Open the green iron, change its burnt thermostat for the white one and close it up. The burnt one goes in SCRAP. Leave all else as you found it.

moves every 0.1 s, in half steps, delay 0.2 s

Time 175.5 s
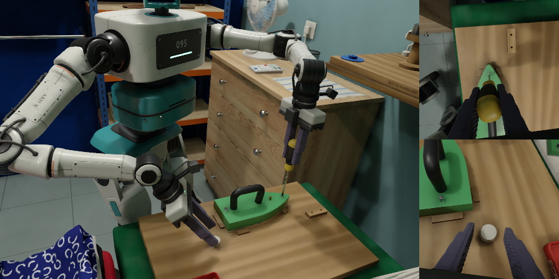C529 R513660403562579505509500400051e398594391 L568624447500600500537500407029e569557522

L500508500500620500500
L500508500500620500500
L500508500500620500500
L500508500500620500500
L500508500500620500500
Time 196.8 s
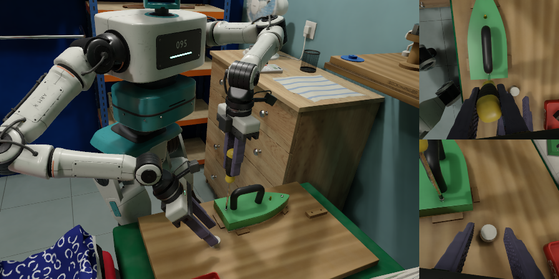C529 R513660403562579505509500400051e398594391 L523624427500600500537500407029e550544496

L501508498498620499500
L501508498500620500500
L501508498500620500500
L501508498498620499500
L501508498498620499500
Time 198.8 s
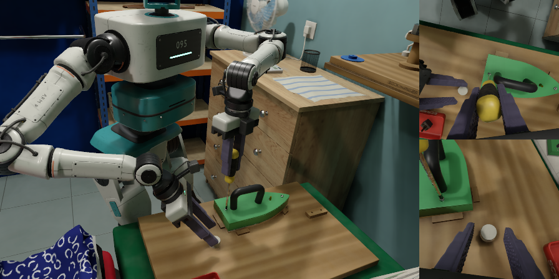C529 R513660403562579505509500400051e398594391 L522624427500600500578499563029e551554496

hold
L500498500
L500490500500492500500
L501488498500452500500
L501494498500408500500
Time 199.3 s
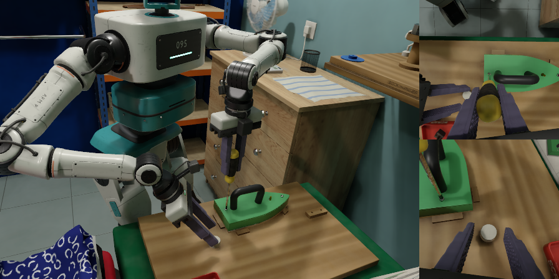C529 R513660403562579505509500400051e398594391 L522624427500600500584500554029e552554496

L500498500499386502500
L500500500499382502500e500486500
L501500498500384500500
L501500498500384500500
L500500500500382500500
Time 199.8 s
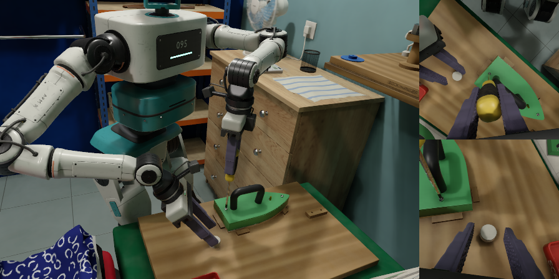C529 R513660403562579505509500400051e398594391 L522623427500600500520500598029e552551496

L501498498500382500500
L501498498498384499500
L500500500498384499500
L502500501500382500500
L502500501500382500500
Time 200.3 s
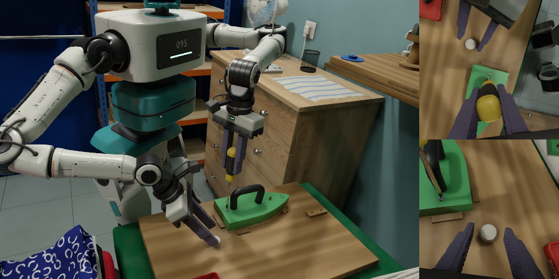C529 R513660403562579505509500400051e398594391 L523622427500600500421500562029e551549496

L500500500500382500500
L500500500500382500500
L502500501500382500500
L502500501500384500500
L499500502500384500500
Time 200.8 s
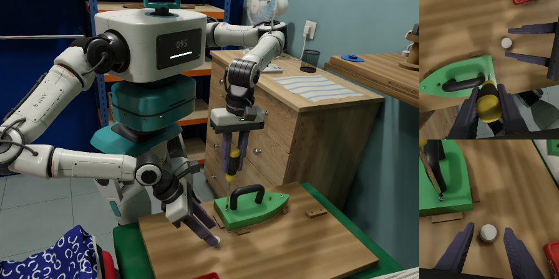C529 R513660403562579505509500400051e398594391 L523623427500600500410500456029e551547496

L499498502500382500500
L499498502500382500500
L499500502500382500500
L500500500500384500500
L500502500500392500500
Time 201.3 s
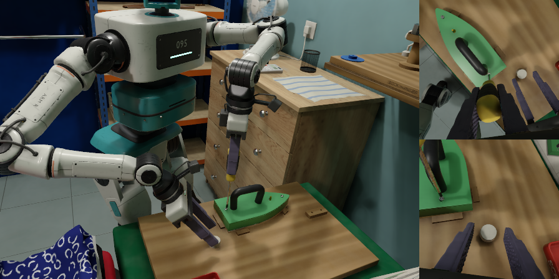C529 R513660403562579505509500400051e398594391 L523622427500600500499500400029e550544497

L499510502500432500500
L500516500500484500500
L500514500500546500500
L501512498500594500500
L503510499500614500500
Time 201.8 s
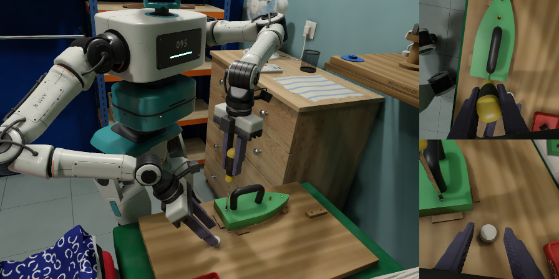C529 R513660403562579505509500400051e398594391 L523624427500600500566500424029e549542496

L503510499500618500500
L501510498498620499500
L501510498500620500500
L501510498500620500500
L501510498500620500500
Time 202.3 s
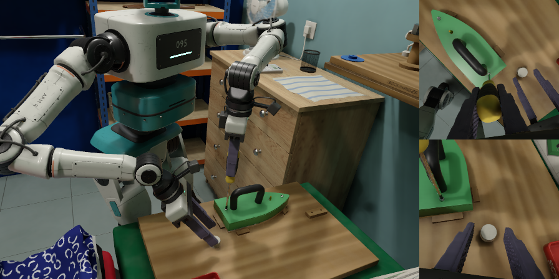C529 R513660403562579505509500400051e398594391 L523624427500600500472500404029e550545496

L501510498498620499500
L501510498498618499500
L501510498499618502500
L501510498499620502500
L500510500498620499500
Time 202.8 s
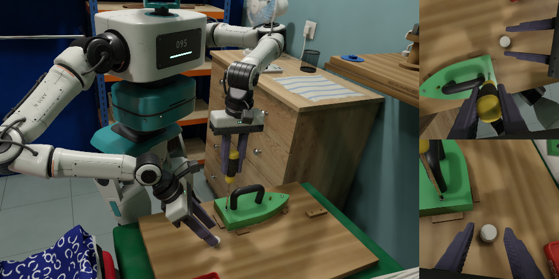C529 R513660403562579505509500400051e398594391 L523624427500600500402500482029e551549496

L500510500498620499500
L501510498500620500500
L501510498499620502500
L500510500499620502500
L500510500500620500500
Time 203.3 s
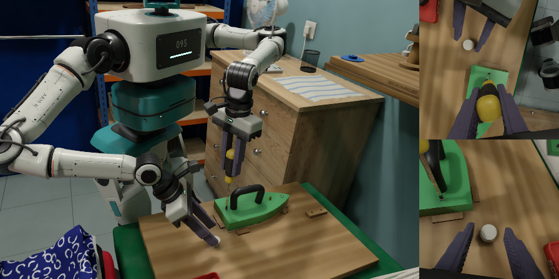C529 R513660403562579505509500400051e398594391 L522624427500600500440500580029e551551496

L500510500500618500500
L500510500499618502500
L502510501499620502500
L500508500500612500500
L500500500500570500500
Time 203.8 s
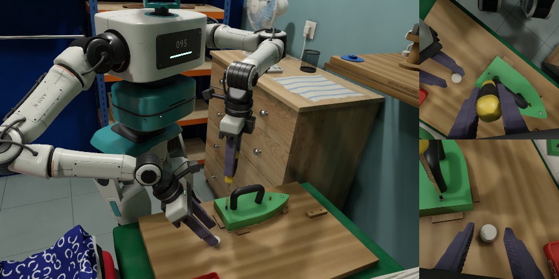C529 R513660403562579505509500400051e398594391 L522624427500600500545500589029e551553496

L500492500500518500500
L500490500499456502500
L501494498499408502500e501484503
L501498498500388500500
L501498498500384500500
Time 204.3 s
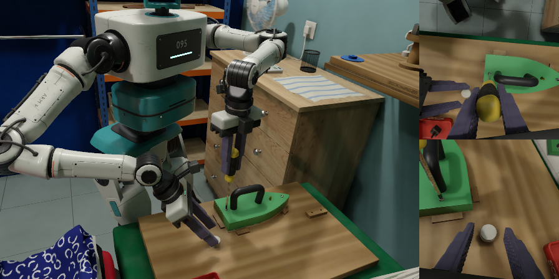C529 R513660403562579505509500400051e398594391 L522623427500600500575500566029e552553496

L500500500500382500500
L500500500500382500500
L501498498500382500500
L501498498498384499500
L500500500498384499500
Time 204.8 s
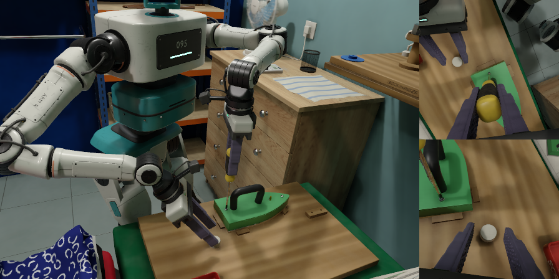C529 R513660403562579505509500400051e398594391 L523623427500600500476500597029e551550496

L500500500500382500500
L502500501499382502500
L503500499500382500500
L502500501500382500500
L500500500500384500500
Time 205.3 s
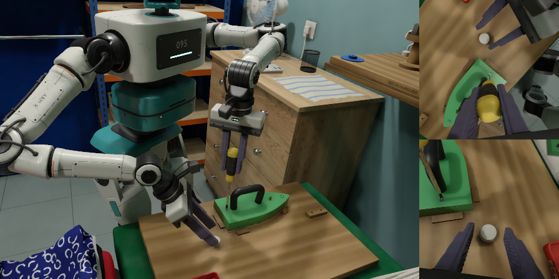C529 R513660403562579505509500400051e398594391 L523623427500600500402500522029e551548496

L500500500500384500500
L500498500500382500500
L499498502500382500500
L501500503500382500500
L499500502500382500500
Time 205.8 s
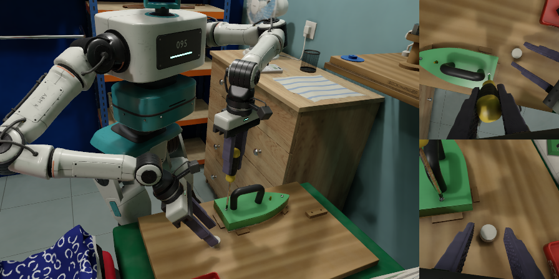C529 R513660403562579505509500400051e398594391 L523623427500600500437500422029e550545496

L500500500500384500500
L499500502500384500500
L499500502500390500500
L499498502500432500500
L500498500500476500500
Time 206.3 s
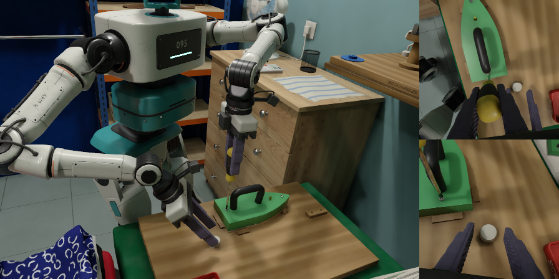C529 R513660403562579505509500400051e398594391 L523623427500600500542500409029e549541496

L500500500
hold
L500502500
L500510500502500501500
L500516500502508501500
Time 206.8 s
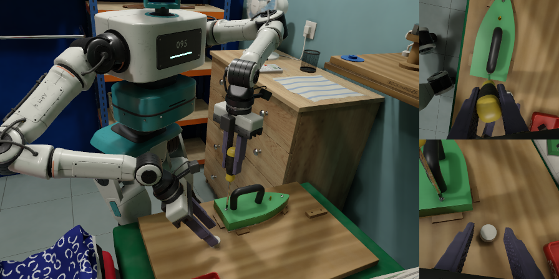C529 R513660403562579505509500400051e398594391 L523623427500600500567500426029e549540496

L500512500500548500500
L502510501500594500500
L502508501500614500500
L502508501500618500500
L500508500500618500500
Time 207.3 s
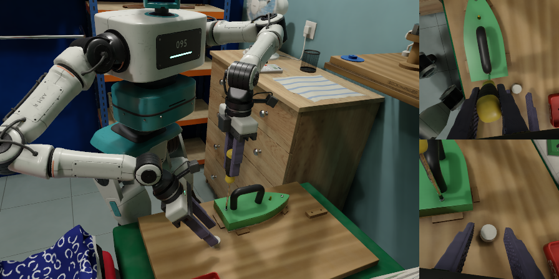C529 R513660403562579505509500400051e398594391 L523624427500600500527500404029e549542496

L501508498500618500500
L501508498502618501500
L501508498500620500500
L500510500499620502500
L500510500499618502500
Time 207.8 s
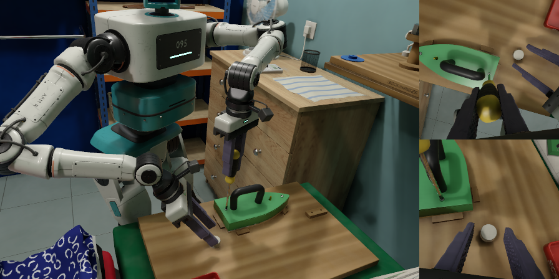C529 R513660403562579505509500400051e398594391 L523624427500600501426500433029e550546496

L500510500500618500500
L500510500500620500500
L500510500500620500500
L500510500499618502500
L500510500499618502500
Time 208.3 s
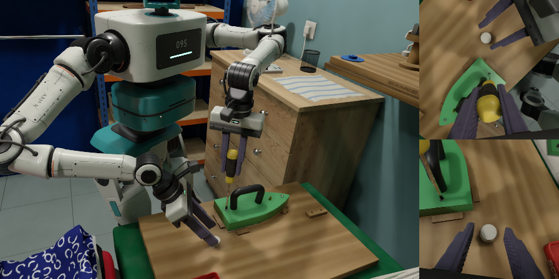C529 R513660403562579505509500400051e398594391 L523624427500600500407500537029e551549496

L500510500500618500500
L498510499500618500500
L500510500500618500500
L499510502499620502500
L499510502499620502500
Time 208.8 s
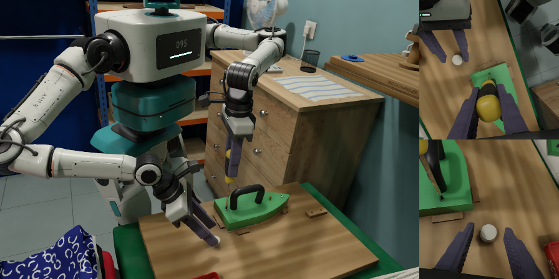C529 R513660403562579505509500400051e398594391 L522624427500600500491500600029e551552496

L500510500501618503500
L500508500502610501500
L499500502500570500500
L499490502499518502500
L500488500499456502500
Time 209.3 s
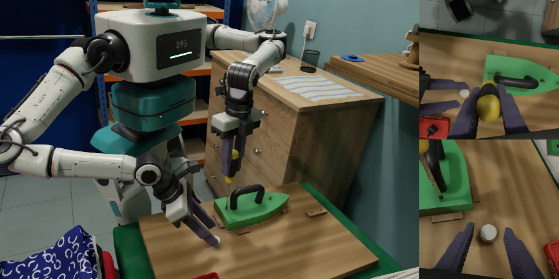C529 R513660403562579505509500400051e398594391 L522624427500600500582499558029e551553496

L501494498500406500500e497486498
L500498500502386501500
L501498498500384500500
L501500498500384500500
L498500499500384500500
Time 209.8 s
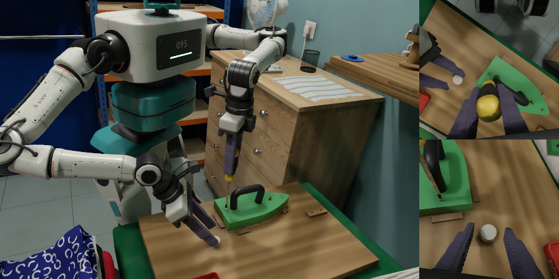C529 R513660403562579505509500400051e398594391 L522623427500600500530500595029e551551496

L500500500500382500500
L501500498500382500500
L503500499500382500500
L500498500500384500500
L500498500500384500500
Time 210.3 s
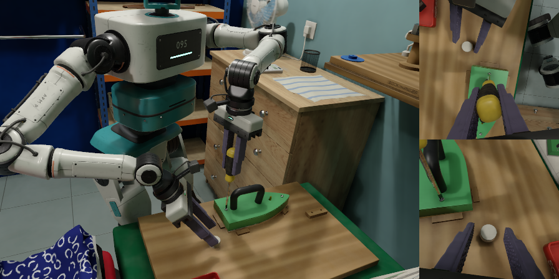C529 R513660403562579505509500400051e398594391 L523623427499600500428500570029e551549496

L502500501501382498500
L502500501501382498500e496482500
L500500500500384500500
L500500500500384500500
L502500501500382500500
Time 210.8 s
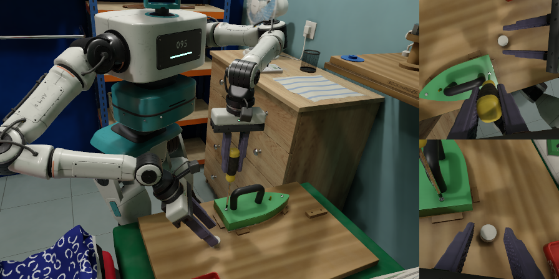C529 R513660403562579505509500400051e398594391 L523623427500600500406500467029e550546496

L501500503501382498500
L499500502500382500500
L500498500500382500500
L499498502500382500500
L499500502501384498500
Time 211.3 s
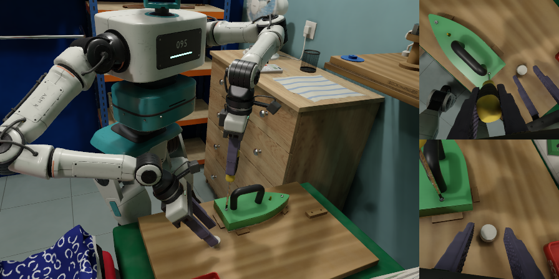C529 R513660403562579505509500400051e398594391 L523623427500600500488500401029e550543496

L499502502503392499500e488478497
L500510500500432500500
L501516498500484500500
L500514500500546500500
L502512501500594500500
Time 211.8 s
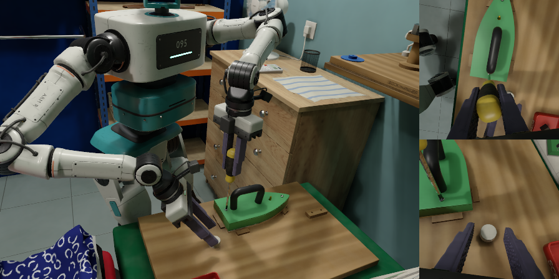C529 R513660403562579505509500400051e398594391 L523624427500600500566500425029e548538496

L502510501500614500500
L502510501502620501500
L500510500500620500500
L500510500500620500500
L501510498502620501500
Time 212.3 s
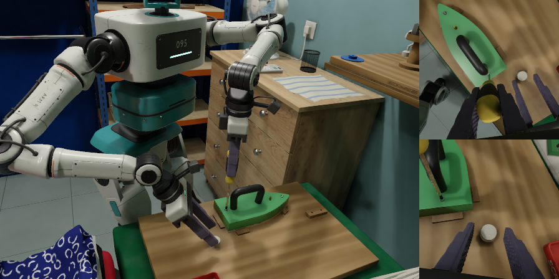C529 R513660403562579505509500400051e398594391 L523624427500600500482500402029e549542496

L501510498502620501500
L500510500499620502500
L500510500499622502500
L500510500499622502500
L500510500500620500500
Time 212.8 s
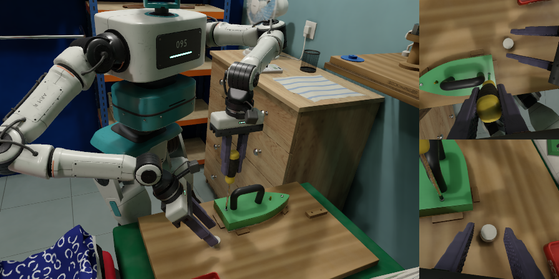C529 R513660403562579505509500400051e398594391 L523624427500600500404500472029e550546496

L500510500500620500500
L500510500499620502500
L500510500499620502500
L500510500500620500500
L499510502500622500500
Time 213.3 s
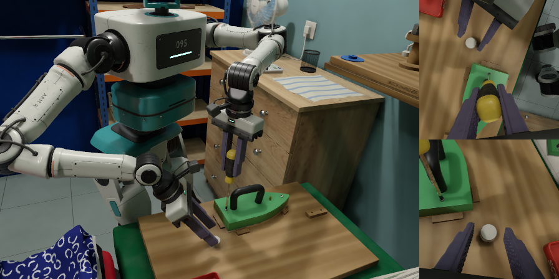C529 R513660403562579505509500400051e398594391 L523624427500600500433500574029e551549496

L499510502499622502500
L500510500499620502500
L500510500502614501500
L500510500500574500500
hold
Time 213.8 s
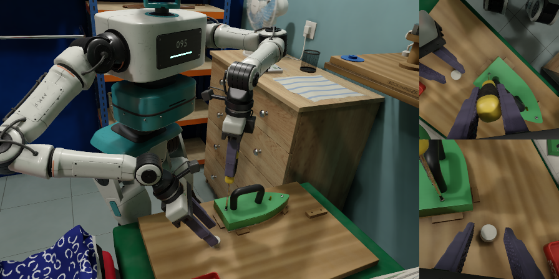C529 R513660403562579505509500400051e398594391 L523624427500600500536500593029e551552496

hold
hold
R503504499 L500510500500488500500
R506510499 L500508500500474500500
R510518499500498500500 L500496500499478502500
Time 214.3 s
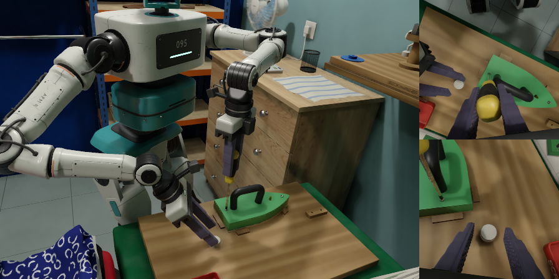C529 R513660403562579505509500400051e398594391 L522624427500600500553500585029e551552496

R512522500 L500478500501490503500
R512520500 L500446500502486501500
R508516503500500500460 L500422500500470500500
R504512500500500500460 L508416503500442500500
R503506502500500500460 L522424507500414500500
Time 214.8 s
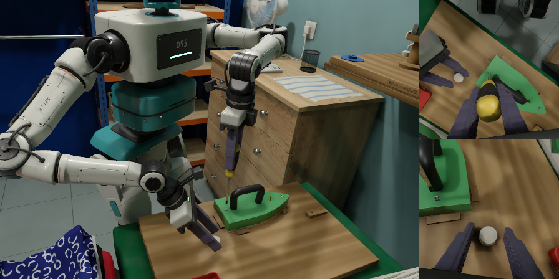C529 R516665403562579506510500400051e401598392 L522617427500600500535500594029e551549496

R502502501 L544448516500400500500e513458527
R500500500500500500464 L565474528501396498500
L583490534500396500500
L588498537500396500500
L590500538500396500500
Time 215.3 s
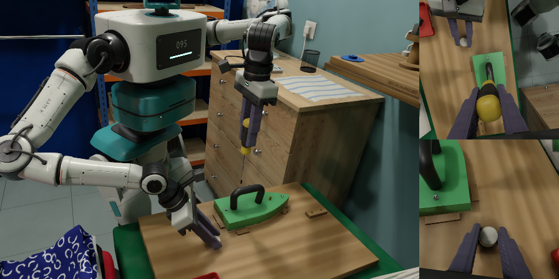C529 R517666404562579506510500400031e401599392 L534602432500600500453500588029e554538502

L591500536503396499500
L591500536503396499500
L588500537501398498500
L572500532499408497500
L553500522501422498500
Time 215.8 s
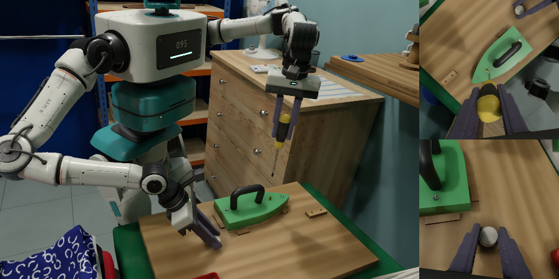C529 R517666403562579506510500400031e401599392 L558602442499600501400499509029e563537515

L529500511500452500500
L511500505500482500500
hold
L500498500501500498500
hold
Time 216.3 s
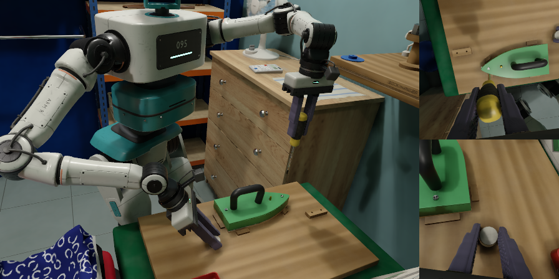C529 R517666404562579506510500400031e401599392 L568602446499600500408500462029e565537521

L498500499500500500500
R500496500
R500476500
R503452502
R515434514502498501500
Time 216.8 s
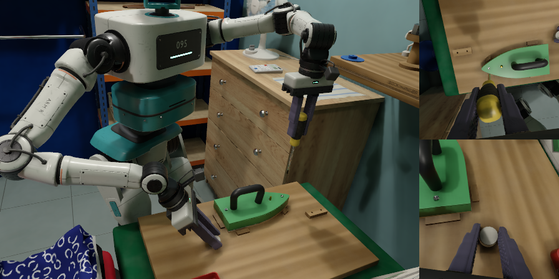C529 R517665404562579506510500400031e401599392 L568602446500600501408500461029e565536521

R530416527500494500500
R545386538500492500500
R554360546502490501500
R556358550501488503500
R557370553500488500500
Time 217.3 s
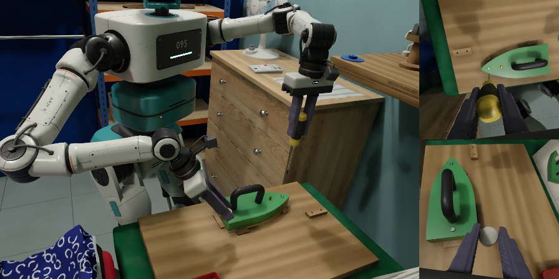C529 R524641410561579509514500401031e408597389 L568602446500600501408500462029e565537521

R555402552500488500500
R556438550500488500500
R556480550500490500500
R556518550501490498500
R556558550501488498500
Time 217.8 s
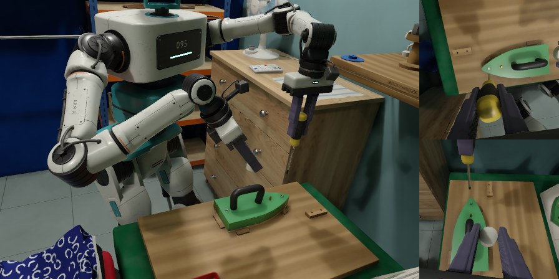C529 R539614424559579515525500403031e437596386 L568602446500600501408500462029e565536521

R556588550501488498500
R556604550499490497500
R551606549499490497500
R541594540501492498500
R530578527500494500500
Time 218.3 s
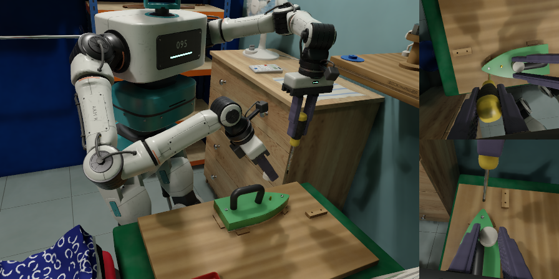C529 R555634438557579522535500406031e450604394 L568602446500600501408500462029e565536521

R516564512
R502550504
R498530499
hold
hold
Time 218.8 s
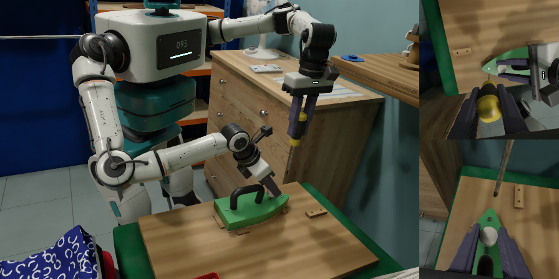C529 R560652443556579524539501408031e453610401 L568602446500600501408500462029e565536521

hold
R500502500
R499504502
R499504502499500497500
R499504502
R498504499
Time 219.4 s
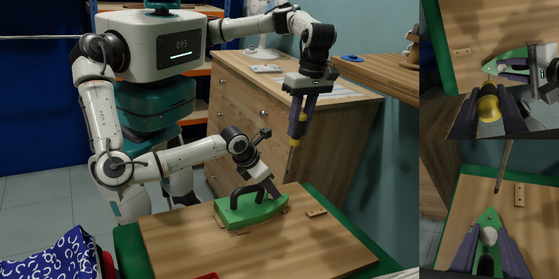C529 R560653443556579524539500408031e452611402 L568602446500600501408500462029e565537521

R500504500
R500506500
R500506500
R500508500
R500510500
